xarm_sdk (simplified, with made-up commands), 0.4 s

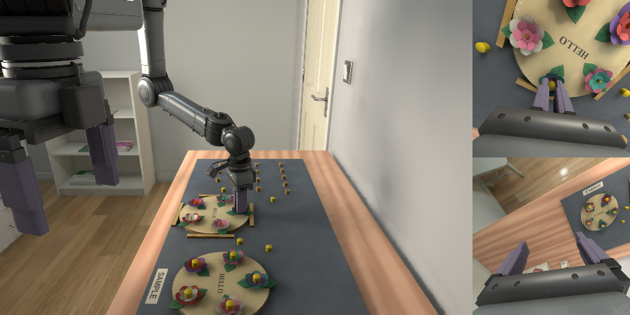R 326 -429 373, 0 0 -100, 0 100 0, 94. L 340 134 44, 1 0 -100, -58 82 0, 15. Base. Camera 580 -662 530, -28 89 -37, 96 29 -1
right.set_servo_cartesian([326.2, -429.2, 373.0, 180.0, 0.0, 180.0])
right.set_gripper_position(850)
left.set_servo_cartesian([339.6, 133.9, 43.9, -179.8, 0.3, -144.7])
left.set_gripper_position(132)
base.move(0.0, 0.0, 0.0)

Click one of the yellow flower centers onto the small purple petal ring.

right.set_servo_cartesian([325.4, -429.6, 373.5, 180.0, 0.0, 180.0])
left.set_servo_cartesian([339.2, 134.2, 43.0, -180.0, 0.1, -144.7])
left.set_gripper_position(2)
base.move(-0.1, 0.1, 0.0)
